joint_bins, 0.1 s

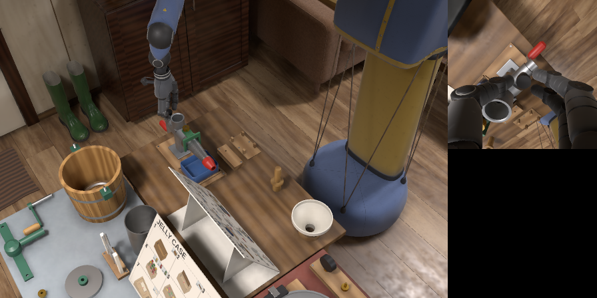R joints 101 43 -122 87 -66 9 -82, 840 -386 192, 0 0 -100, -81 -59 0, 30, tips 0 -26 176, 15 26 177, -15 26 177. Torso joints 810. Base. Camera 1585 859 1621, -41 -51 -76, -75 66 -3

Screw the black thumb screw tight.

128 128 128 128 128 128 128 29 128 135 125 128 122 126 128 122 126 128 128 128 128
